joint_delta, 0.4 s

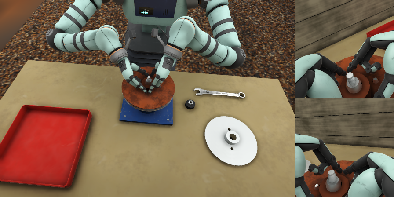R joints 59 48 -39 123 63 -71 115, 512 -12 160, 1 76 -64, 100 -1 0, 43, tips 13 1 105, 13 77 107, 5 36 63. L joints 66 34 -35 119 78 -112 116, 512 11 161, 0 -44 -90, -100 1 0, 43, tips 12 -1 104, 13 -77 107, 5 -36 63. Torso joints 177. Base. Camera 905 14 638, -56 -2 -83, -7 100 3

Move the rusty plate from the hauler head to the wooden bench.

R489496496499485507495486t500507500i500497500m500500499 L489498496499484511490501t500500501i500497498m500499500 B500500500
